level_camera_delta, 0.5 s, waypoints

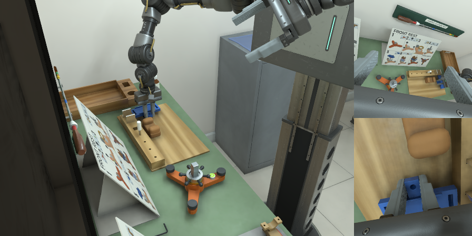R -140 808 1229, 0 100 0, -88 0 -47, 22. L 141 252 679, -82 56 10, -12 -34 93, 110. Base. Camera 843, -1 56 83, 100 2 0

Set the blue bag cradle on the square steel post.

R502477494500503500489 L500500500 B500500500
